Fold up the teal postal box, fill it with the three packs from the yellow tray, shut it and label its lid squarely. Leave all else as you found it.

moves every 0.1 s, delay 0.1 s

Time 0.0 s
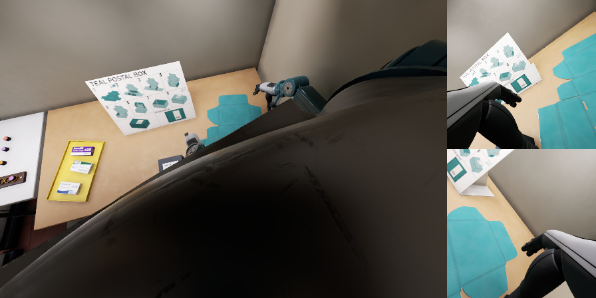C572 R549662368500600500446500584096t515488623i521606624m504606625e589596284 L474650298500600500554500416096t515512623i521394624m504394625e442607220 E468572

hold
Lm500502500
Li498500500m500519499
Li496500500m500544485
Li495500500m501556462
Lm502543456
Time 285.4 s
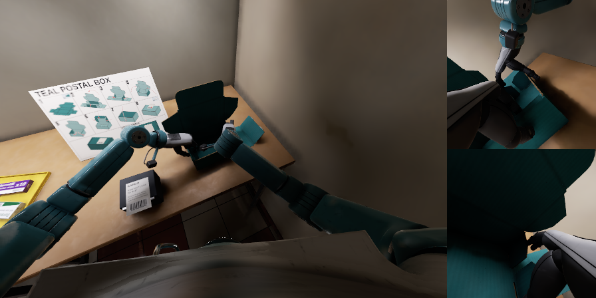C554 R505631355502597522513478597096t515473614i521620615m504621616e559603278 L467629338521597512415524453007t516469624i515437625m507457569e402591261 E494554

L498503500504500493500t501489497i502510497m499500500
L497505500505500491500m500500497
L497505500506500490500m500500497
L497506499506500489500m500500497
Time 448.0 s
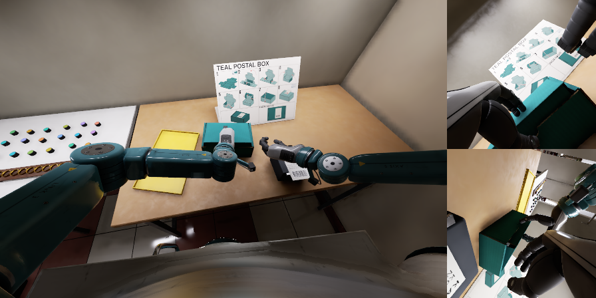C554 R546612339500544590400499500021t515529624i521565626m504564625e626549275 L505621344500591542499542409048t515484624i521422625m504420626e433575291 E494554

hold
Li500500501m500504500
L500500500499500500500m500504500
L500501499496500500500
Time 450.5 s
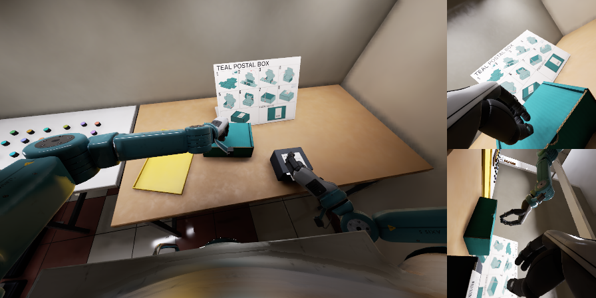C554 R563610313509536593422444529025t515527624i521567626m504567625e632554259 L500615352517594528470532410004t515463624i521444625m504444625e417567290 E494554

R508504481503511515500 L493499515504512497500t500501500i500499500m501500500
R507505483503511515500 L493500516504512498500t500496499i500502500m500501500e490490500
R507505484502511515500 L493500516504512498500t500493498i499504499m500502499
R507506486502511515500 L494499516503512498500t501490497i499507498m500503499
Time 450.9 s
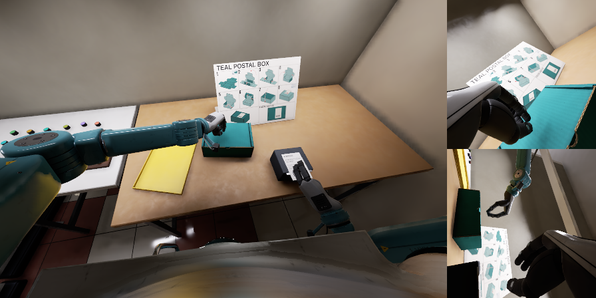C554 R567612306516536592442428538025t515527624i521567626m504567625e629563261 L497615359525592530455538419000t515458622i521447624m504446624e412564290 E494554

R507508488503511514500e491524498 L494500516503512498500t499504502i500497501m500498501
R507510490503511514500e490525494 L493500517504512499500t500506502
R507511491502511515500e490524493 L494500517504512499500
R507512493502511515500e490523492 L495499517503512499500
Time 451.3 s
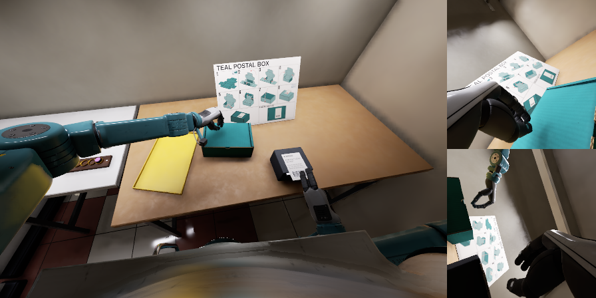C554 R569615302521537591463417542025t515527624i521567626m504567625e625573259 L495615365531590530444543429003t515462624i521444625m504444625e412559292 E494554

R507514495502511515500e490522491 L495499516503512499500
R507515496503511515500e489521490 L496497516503512499500
R506516499502510513500e489520490 L496497514503512500500
R503518506501507509500e491516491 L497497513503511501500
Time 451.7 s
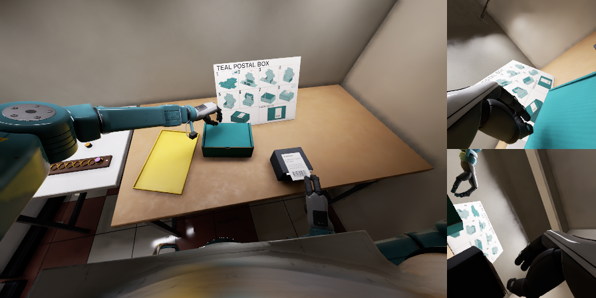C554 R573623300527539588490410543025t515527624i521567626m504567625e620582255 L493614372537589528431546444004t515463624i521444625m504444625e418550296 E494554

R501517509e492512494 L498497510502509501500
R500510506500501501500e496506497 L499498506501505500500
hold
L500500499
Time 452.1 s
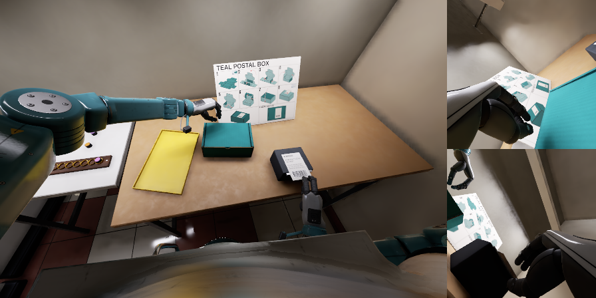C554 R573626303528539588493410543025t515527624i521567626m504567625e618585253 L493613374539588526428547449004t515463624i521444625m504444625e423548298 E494554

hold
L500500500
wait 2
L500500499
hold
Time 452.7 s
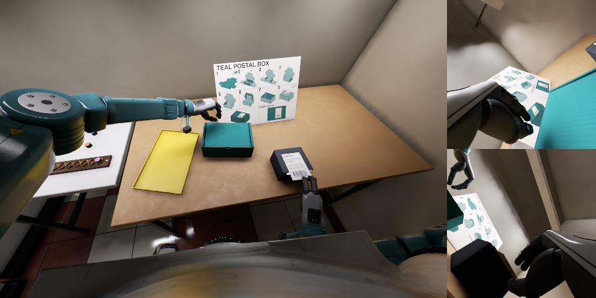C554 R573626303528539587493410543025t515527624i521567626m504567625e618585253 L493613374539588527428547449004t515463624i521444625m504444625e422548298 E494554

hold
R499500507e499501498
R498500514500501500500e499502496
R497500517e498503496
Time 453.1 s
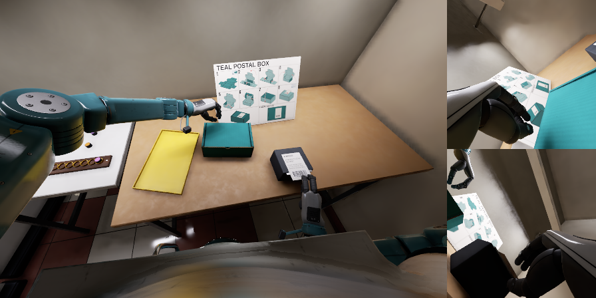C554 R572626306529539587493410543025t515527624i521567626m504567625e618586252 L492613374539588527428547449004t515463624i521444625m504444625e422548298 E494554

R497500515e498503496
R498500509
hold
hold
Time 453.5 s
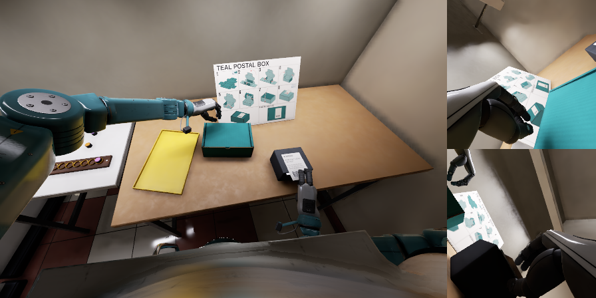C554 R572626310529539587493410543025t515527624i521567626m504567625e617587251 L493613374539588527428547449004t515463624i521444625m504444625e422548298 E494554

hold
Rt500506500i500494500m500495500
hold
Ri500494500m500495500
Rt500505500i500494500m500495500
Rt500504500i500494500m500495500
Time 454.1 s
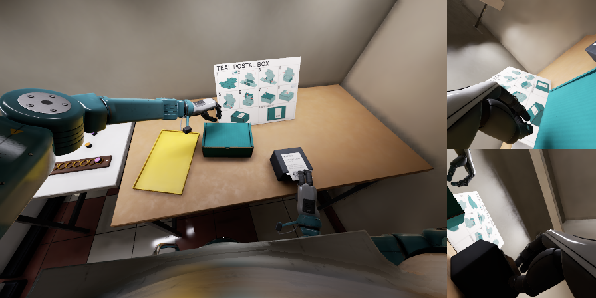C554 R572626310529539587493410543011t515534625i521559626m504561625e617586251 L493613374539588527428547449004t515463624i521444625m504444625e422548298 E494554

Rt500504500i500494500m500495500
Rt500505500i500494500m500495500
Rt500505500i500499499m500495500
Rt500505500m500495500
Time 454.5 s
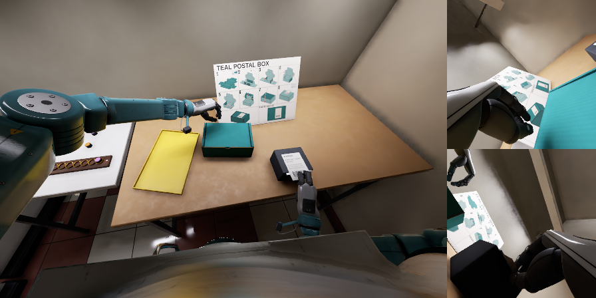C554 R572626310529539587493410543002t515538625i521556626m504555625e618586251 L493613374539588527428547449004t515463624i521444625m504444625e422548298 E494554

Rt500505500i500500499m500495500
Rt500506498i499492498m500499499
Rt501512494i499486496m500497497
Rt502518492i499483494m500495496
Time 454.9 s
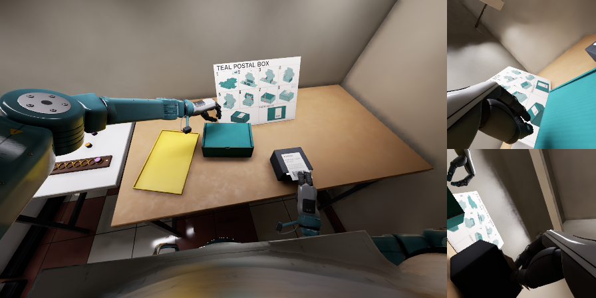C554 R572626310529539587493410543000t515541624i521555626m504553625e618586251 L493613374539588527428547449004t515463624i521444625m504444625e422548298 E494554

hold
hold
R500495500t501516493e503498495
R500487500e506495492
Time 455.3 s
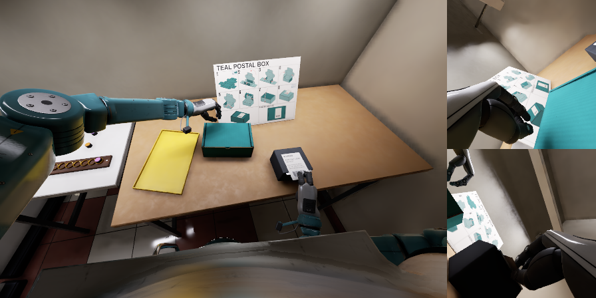C554 R572625310529539587493410543000t516542624i522554626m504552624e618586251 L493613374539588527428547449004t515463624i521444625m504444625e422548298 E494554

R500482500
R500478499
R500474499t501512495i498490496m501496498
R500471500t501510497i498492497m501497499
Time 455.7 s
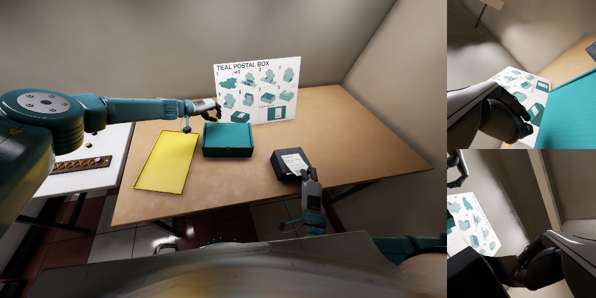C554 R572614310529540587493410543000t516542623i522552625m504553624e622582250 L493613374539588527428547449004t515463624i521444625m504444625e422548298 E494554

R500470500
R498470501
R491471507t501510496m500496498
R481474515500501500500
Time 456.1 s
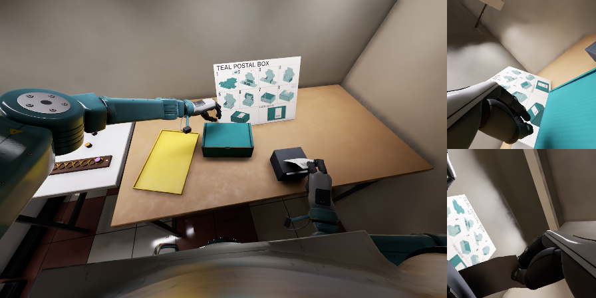C554 R570603311529540587493410543000t515542624i521553626m504553625e624577250 L492613374539588527428547449004t515463624i521444625m504444625e422548298 E494554

R470481524500502499500
R462489529500502499500
R458494531500502499500t501511496i499490496e464533525
R458497532500502499500t501513495i499489495e460530527
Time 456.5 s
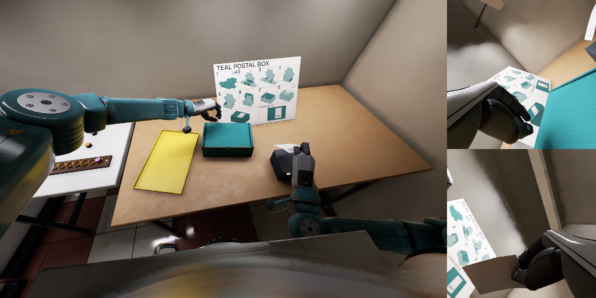C554 R555598322533540586494410544000t515542623i521552625m504553625e613589258 L493613374539588527428547449004t515463624i521444625m504444625e422548298 E494554

R458501532500501499500t501515494i499488495m500495498e458526526
R458504532500501499500m500494497e456522524
R458505531500502498500i498488495e455518523
R458506531m501494497e454513522
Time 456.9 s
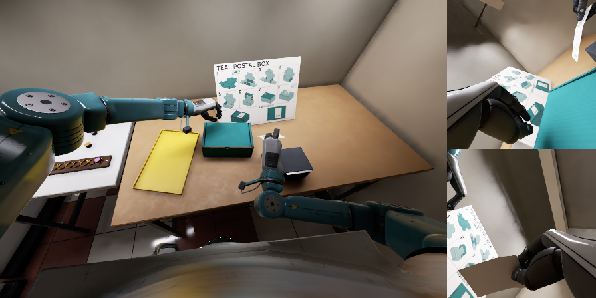C554 R535599337537538585493410544000t515542623i522552625m504553625e594599269 L493613374539588527428547449004t515463624i521444625m504444625e422548298 E494554

R458508532499501499500e454509521
R459508532499501499500e453506520
R459507531500502499500e453503518
R461506529500502499500e454498517
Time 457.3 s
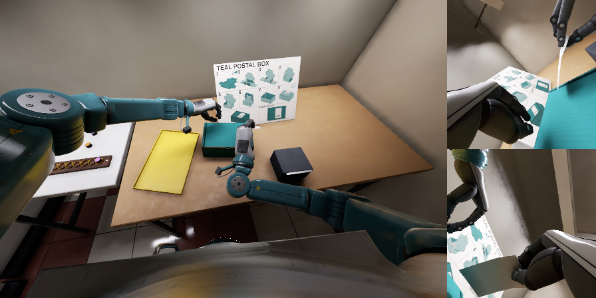C554 R520601349540538584493411544000t515542623i522552625m504553625e574602277 L493613374539588527428547449004t515463624i521444625m504444625e422548298 E494554

R467504525e463493517
R475503519499500500500e473493513
R487502510
hold
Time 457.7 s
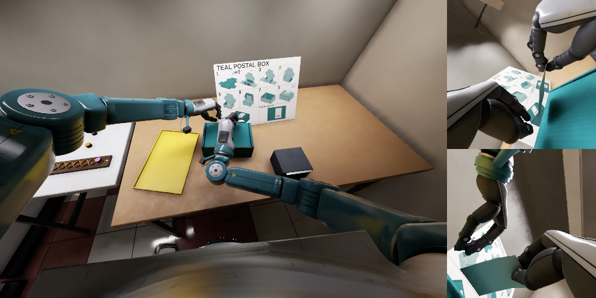C554 R509603357541538583493411545000t515542623i522552625m504553625e561600282 L493613374539588527428547449004t515463624i521444625m504444625e423548298 E494554

R500500500t502513495i498490496m500495498
Rt501510496i499492496m500496498
R500501500500501500500
R499506500500504501500
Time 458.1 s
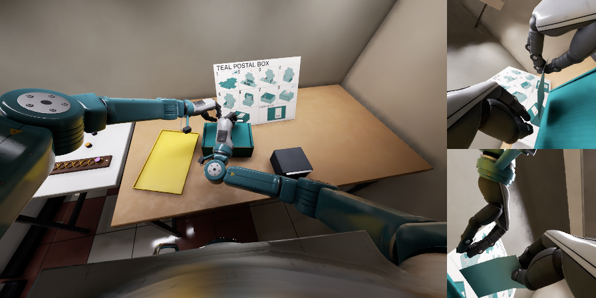C554 R509603357542538582493411545000t515542623i522552625m504553625e561600282 L493613374539588527428547449004t515463624i521444625m504444625e422548298 E494554

R498511499500506503500
R499514496500505502500
R499515494
R500515492
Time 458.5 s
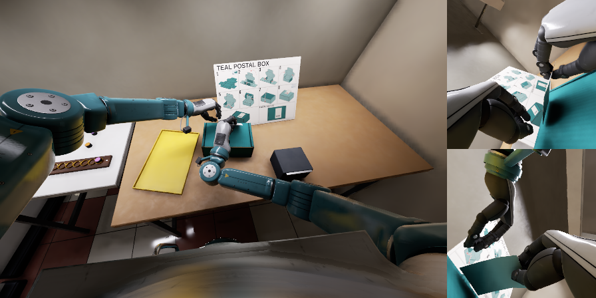C554 R509608355545539580498411545000t515542623i522552625m504553625e556601280 L493613374539588527428547449004t515463624i521444625m504444625e422548298 E494554

R500514491
R500515491
R499515491
R499516492
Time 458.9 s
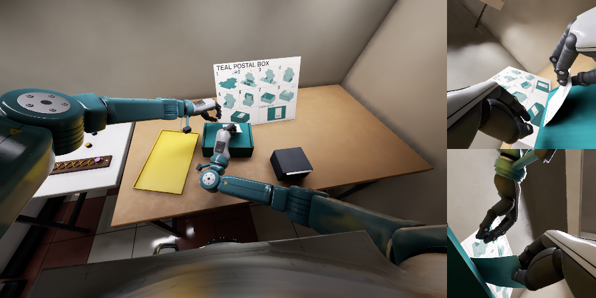C554 R509615351545539580498411545000t515542623i522552625m504553625e555603277 L493613374539588527428547449004t515463624i521444625m504444625e422548298 E494554

R500515493
R500509496
hold
hold
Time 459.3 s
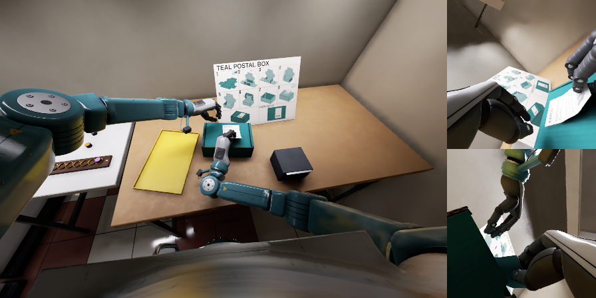C554 R509618350545539580498411545000t515542623i522552625m504553625e554604275 L493613374539588527428547449004t515463624i521444625m504444625e422548298 E494554

hold
Rt502509497i498491497 L511500500
L523500500
L530502499
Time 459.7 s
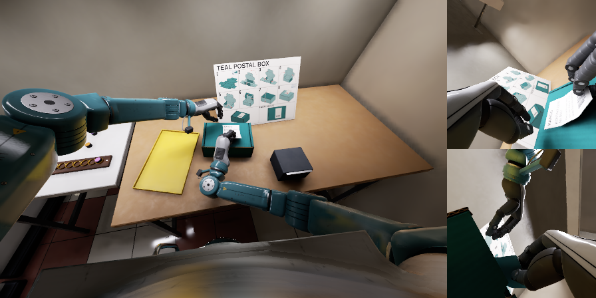C554 R509618350545539580498411545000t515542623i521552625m504553625e554604275 L497613374539588526428547449005t515463624i521444625m504444625e426549298 E494554

L531504499
L530506499
L526507500
L516510500501499501500
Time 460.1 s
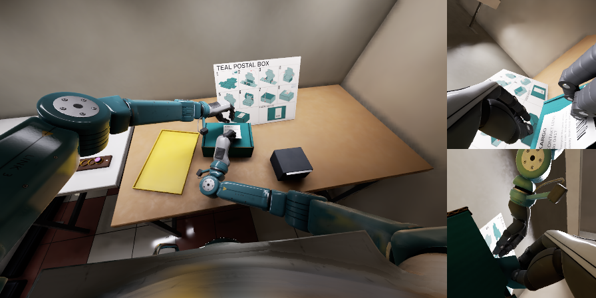C554 R509618350545540580498411545000t515541624i520552625m504553624e554604275 L510616374538588527428547449005t515463624i521444625m504444625e435552299 E494554

L506514500
L501512500
L500508500
L500504500
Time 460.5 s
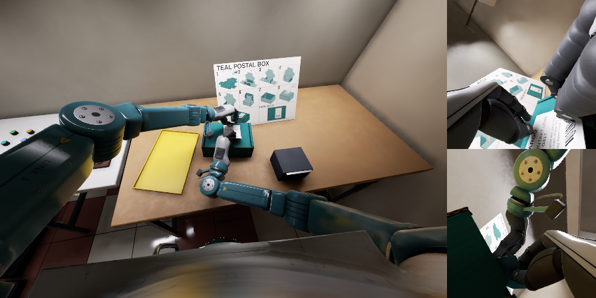C554 R509618350545540580498411545000t515541624i520552625m504553624e554604275 L511620374538588527428547449004t515463624i521444625m504444625e438556299 E494554

hold
hold
hold
L500502500
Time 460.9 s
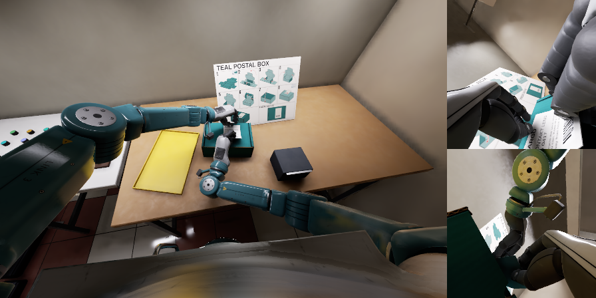C554 R509618350545539580498411545000t515541624i520552625m504553624e554604275 L511621374538588527428547449004t515462624i521444625m504444625e438556299 E494554

L500504500
L500504500
L500504500
Lt499503501
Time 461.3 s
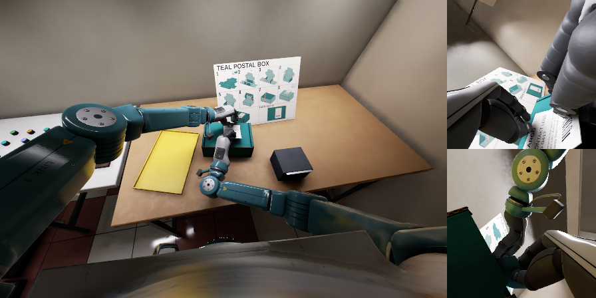C554 R509618350545539580498411545000t515541624i520552625m504553624e554604275 L511621374538588527428547449002t516460624i521444625m504444625e438557299 E494554

Lt499504502
Lt499505502
hold
Rt501508497i500494497m500498499 Lt499506501
Rt500503499i500498499m500499499 L501505500
R500499501t500499500i500501500m500501500 Lt499507501
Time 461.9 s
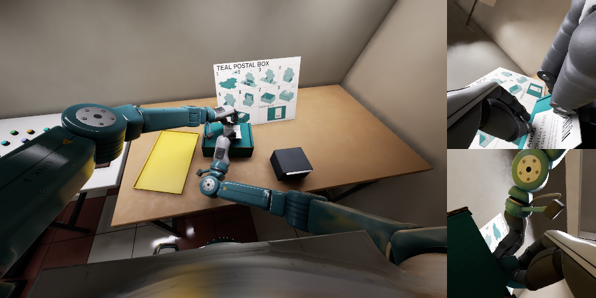C554 R509618350545539580498411545000t515541624i521552625m504553625e554604276 L511621374538588527428547449002t516460624i521444625m504444625e438557299 E494554

R500498502t500498500i500501500m500501500
R500497503t500498500i500502500m500502500 Lt499508502
R500497503t500497500i500503500m500503500
R500498503t500494500i500507500m500506500 Lt499509502
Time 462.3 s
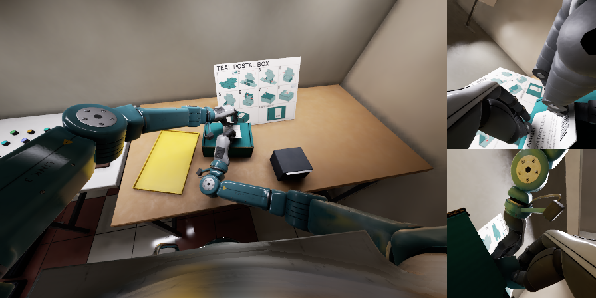C554 R509617351545539580498411545001t515539624i521554625m504555624e554603276 L511621374538588527428547449002t515461624i521444625m504444625e438557299 E494554

Rt500488500i500510500m500509500
Rt500487500i500509500m500508501
R500500501t500488500 L500505500t499509503
Lt499510503
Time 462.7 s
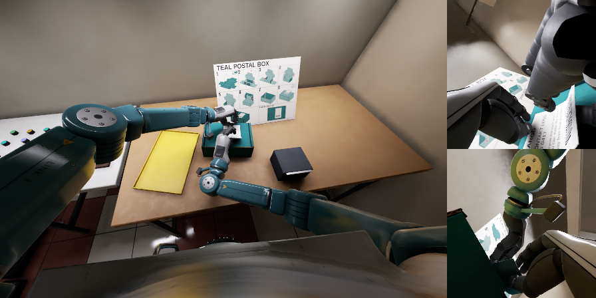C554 R509617351545539580498411545023t515526624i521564625m504564625e554603276 L511621374538588527428547449003t515461624i521444625m504444625e438557299 E494554

hold
Rt500499501
L500506500t499511502
R501501502t500502501
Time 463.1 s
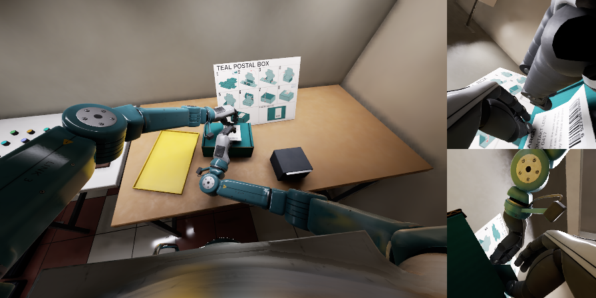C554 R509617351545539580498411545027t515523624i521565625m504564625e554603276 L511621374538588528428547449003t515461624i521444625m504444625e438557299 E494554

Rt500503500
Rt500503500 L500505500t498512502
Rt499503500
hold
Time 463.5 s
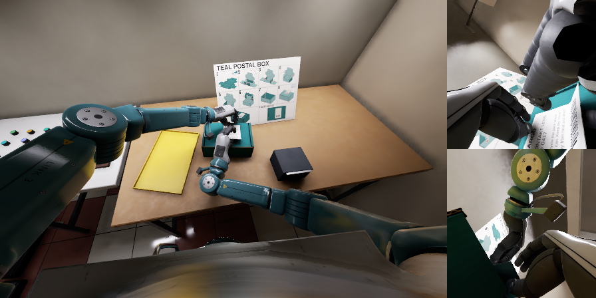C554 R509617351545540580498411545023t516527624i521565625m504564625e554603276 L511621374538588527428547449003t515462624i521444625m504444625e438557299 E494554

R500500499 Lt499512503
R500498493t499501500
R500497488t498501500
R500495485t497504499e506502498 Lt498512502
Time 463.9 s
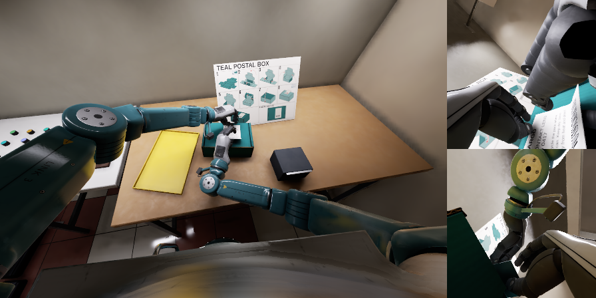C554 R509617350546540580498411545025t517525625i521565625m504564625e555604275 L511620374538588527428547449004t516463625i521444625m504444625e438556299 E494554

R503495487499500501500 L499507500500500500500
R512496494495499501500t496506498 L499507501t495511501
R522498500491499502500t499503499 L499505501t494511502
R528500506489499502500t501501500 Lt494511502
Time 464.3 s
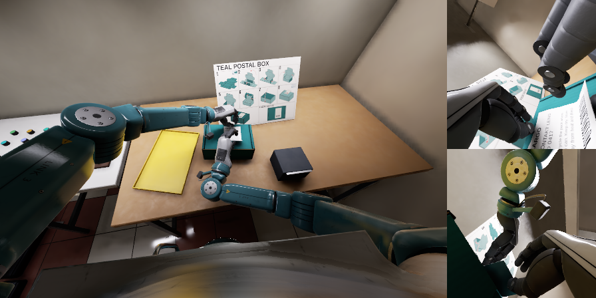C554 R514615346544545578499414551020t514529624i521565625m504565625e563604275 L511620374539588527428547449005t517463624i521444625m504444625e438556299 E494554

R527500509489499502500 L499506502t494510502
R525500511490499501500t501499500 Lt494510501
R520502513492500501500 Lt493509501
R512505516
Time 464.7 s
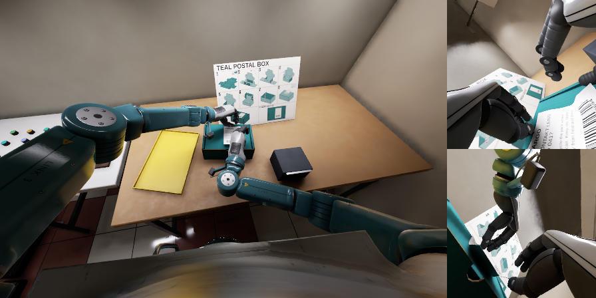C554 R524616350542557571500422563021t515529624i521565625m504565625e573603275 L511620374539588527428547449005t516464624i521444625m504444625e438556299 E494554

R504507516499500500500e501495507
R500509511
R500509506 Lt494509502
hold
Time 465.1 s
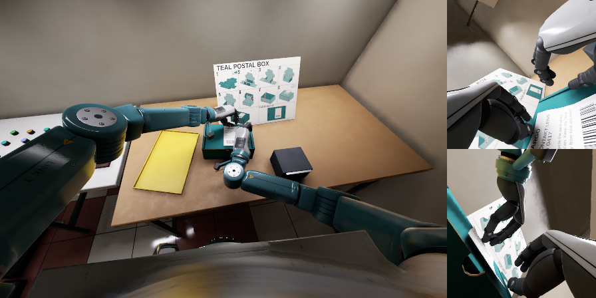C554 R525619355542558570500423564021t515529624i521565625m504565625e573602277 L512620374539588527428547449005t515463624i521444625m504444625e438557299 E494554

hold
hold
Rt500500501
R500503500499500500500 Lt494509501
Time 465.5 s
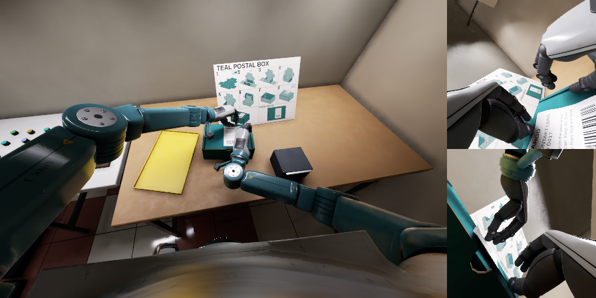C554 R525619355542558570500423564020t515529624i521565625m504565625e573602277 L512620374539588527428547449005t515463625i521444625m504444625e438556299 E494554

R500505500
R500504501499500500500
R500503501
Rt501496501
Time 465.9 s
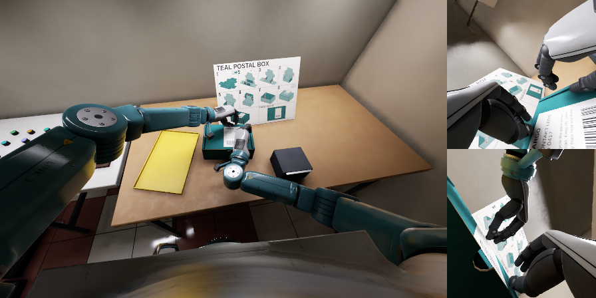C554 R525620354542558570500423564017t514532624i521565625m504565625e573602277 L511621374539588527428547449005t514463624i521444625m504444625e438557299 E494554

Rt501495501 L498506502
Rt501494501 Lt496508501
Rt502494501
Rt502493501 L499506502
R500503502t502492501 L499506498t497508502
R500504502 L499505492
R500504501t502492501 L499505487
Rt503491502 L499504485t501511503
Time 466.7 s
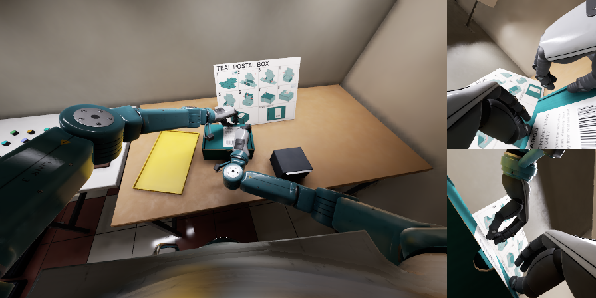C554 R525620354542558570500423564018t514532623i521565625m504565625e572602276 L511621372538588528428547449002t510460623i521444625m504444625e434557298 E494554

L500504484t503511503
Rt504490502 L500505485t504511503
Rt504489502 L500505485t505510502
L500505484t506510502
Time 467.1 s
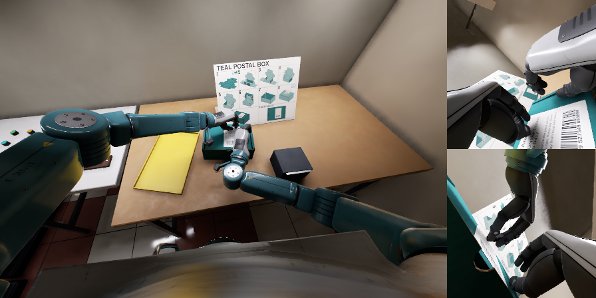C554 R525620354542558570500423564018t514532624i521565625m504565625e573602277 L511621365538588528428547449003t511462624i521444625m504444625e427559297 E494554

Rt504488502 L501505484t506511502
L501505485t506510502
Rt505487502 L500504485
L500504485
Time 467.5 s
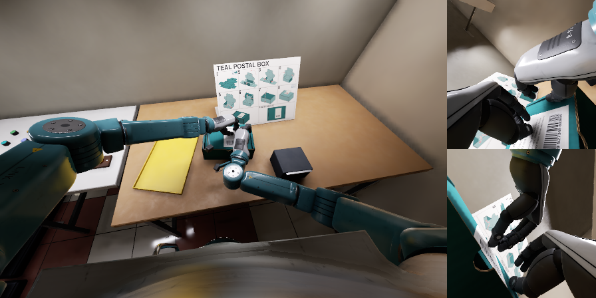C554 R525620354542558570500423564019t514531624i521565625m504565625e573602277 L511621358538588528428547449005t516464624i521444625m504444625e422562295 E494554

Rt505487503 L500504485t503508502
Rt505487503 L500505485
Rt505486503 L500504485t501507502
R500504501 L500504485
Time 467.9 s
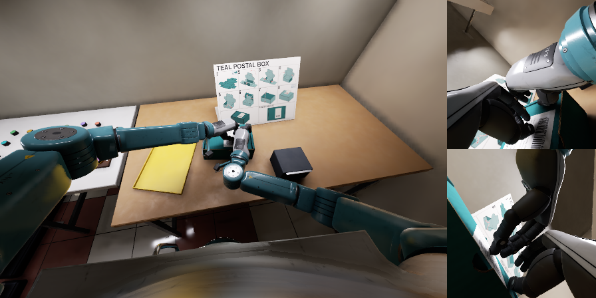C554 R525620354542558570500423564019t514531624i521565625m504565625e573602277 L511621353538588528428547449005t517464624i521444625m504444625e418565292 E494554

Ri501500500 L500504489t500506502
Rt505486502
Rt505485501 Lt499507502
R500504501498500500500 L502504498500501500500t499507501
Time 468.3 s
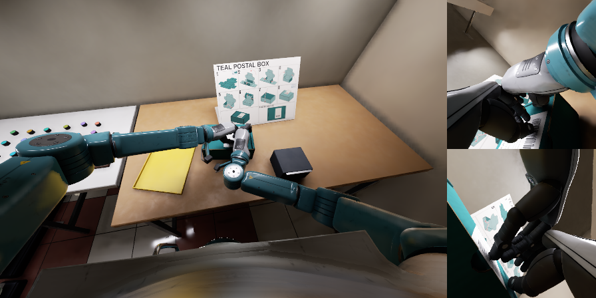C554 R525620354541558570500423564019t515530625i521565625m504565625e573602276 L511621350538588527429547448005t517463625i521444625m504444625e416567291 E494554

L502504498
R499504501 Li501499500
Rt504484502i499502500m500502500 Lt499507501i501498500m500499500
R499496500t504477501i499508500m500508500 L501495499t499514502i501492500m500493500
